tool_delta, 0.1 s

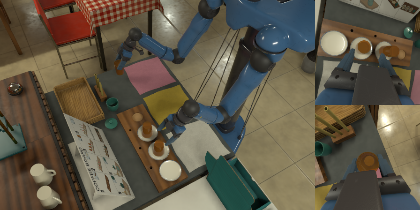R -198 1215 1195, -47 86 -18, -28 5 96, 60. L 66 1187 687, -50 86 -14, -47 -12 88, 75. Base. Camera 2130, 2 81 59, 100 -3 0

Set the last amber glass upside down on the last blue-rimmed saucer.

R496476477514500505495 L492507485488499493500 B500500500
